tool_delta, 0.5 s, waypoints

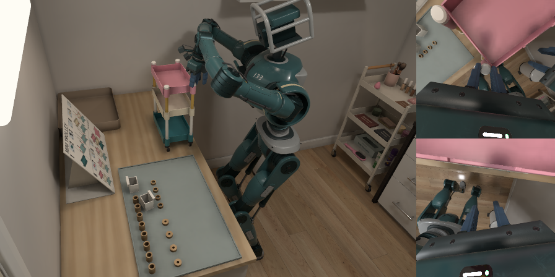R 17 751 1430, -1 100 0, -65 0 76, 34. L -18 685 1273, -16 98 10, 51 0 86, 22. Base. Camera 1049, 4 61 79, 100 -7 0

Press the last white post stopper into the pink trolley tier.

R500501501500500500500 L499501501500500500512 B500500500
